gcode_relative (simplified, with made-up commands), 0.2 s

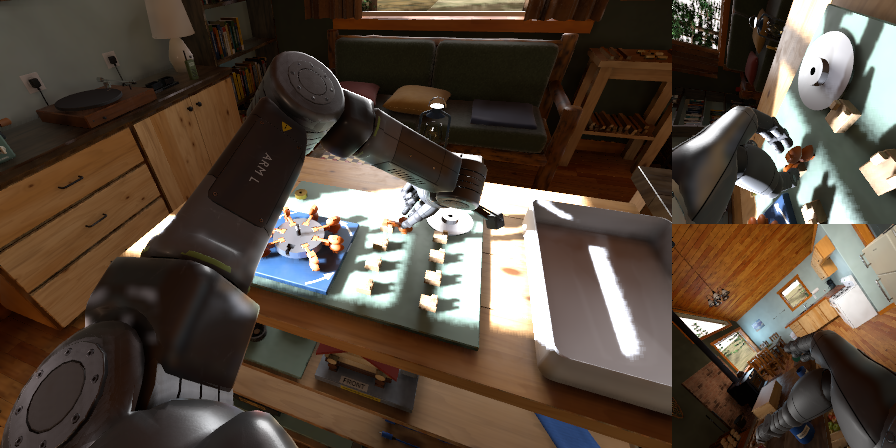R 364 -354 600, 100 3 -9, 5 -97 23, 96, tips 15 -12 123, 21 106 124, 4 106 125, -13 107 122, -28 104 102. L 571 404 61, -25 47 -85, -88 -47 0, 27, tips 15 -26 124, 23 -68 125, 6 -68 125, -10 -40 66, -21 -39 60. Base. Head 49 38. Camera 76 65 534, 49 59 -64, 75 -66 -4

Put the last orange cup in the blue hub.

T1 G91 G1 X0.3 Y-0.2 Z-0.1
T2 G91 G1 X-0.8 Y0.4 Z-4.5 A0.0 B0.0 C0.0 S19.8
T2 M100 (thumb) -0.4 -1.2 0.0
T2 M100 (index) 0.0 2.3 0.0
T2 M100 (middle) 0.0 2.4 0.0
